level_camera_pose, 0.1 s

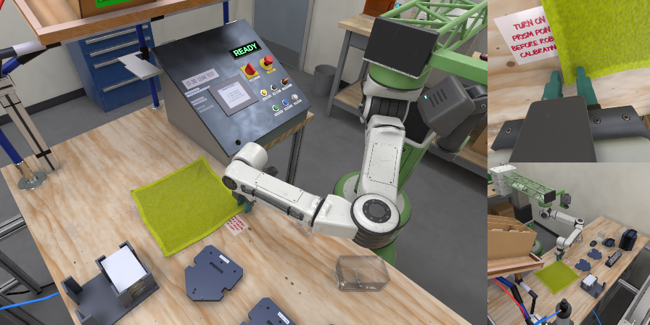R 10 767 586, -6 100 7, -62 -9 78, 25. Camera 1701, 1 70 72, 100 -1 0
R503692397494600507438491578025

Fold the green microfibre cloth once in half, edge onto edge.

R502692397494600507438491578000
